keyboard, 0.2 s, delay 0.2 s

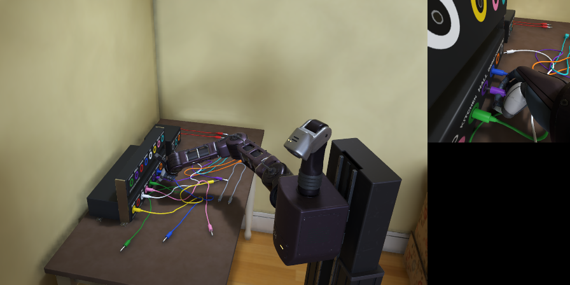R -228 1022 1504, -60 80 -1, 27 21 94, 0, tips 13 32 90, 15 52 91, 6 38 52, -8 36 47, -18 35 43. Base. Camera 1054, 1 48 88, 100 -1 0

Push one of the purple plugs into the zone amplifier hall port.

> a4 w2 e1 x1
